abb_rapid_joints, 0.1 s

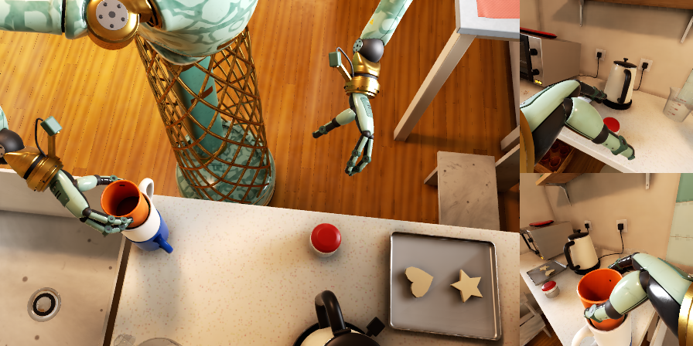R joints 59 130 83 119 13 -31 -54, 275 -345 1112, 36 72 -59, 91 -42 4, 58, tips 13 5 105, 18 76 106, 4 75 105. L joints 105 37 36 114 130 -33 -150, 422 15 1070, 2 -85 -52, -99 5 -12, 81, tips 13 10 103, 18 -87 105, 4 -89 106. Torso joints 825. Camera 612 -314 1880, -28 22 -93, 63 78 0
T_ROB_R: MoveAbsJ [58.9,130.2,82.9,119.4,13.2,-30.9,-54.0], vmax, fine, tool0;
T_ROB_R: g_MoveTo 58.0;
T_ROB_R: Set_thumb [12.8,4.9,104.7];
T_ROB_R: Set_index [17.7,75.8,105.7];
T_ROB_R: Set_middle [3.6,75.0,105.0];
T_ROB_L: MoveAbsJ [104.6,36.8,36.2,113.9,129.9,-33.3,-149.6], vmax, fine, tool0;
T_ROB_L: g_MoveTo 80.6;
T_ROB_L: Set_thumb [12.6,9.7,103.5];
T_ROB_L: Set_index [17.8,-87.2,104.9];
T_ROB_L: Set_middle [3.8,-88.8,105.6];
Set_torso [825.3];

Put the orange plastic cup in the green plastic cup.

T_ROB_R: MoveAbsJ [59.3,129.6,82.3,119.0,13.2,-30.8,-54.4], vmax, fine, tool0;
T_ROB_R: g_MoveTo 42.9;
T_ROB_R: Set_thumb [14.3,31.8,101.6];
T_ROB_R: Set_index [16.9,56.6,104.7];
T_ROB_R: Set_middle [3.3,65.9,104.2];
T_ROB_L: Set_thumb [12.7,10.4,103.2];
T_ROB_L: Set_index [17.8,-88.5,104.8];
T_ROB_L: Set_middle [3.8,-88.7,105.6];
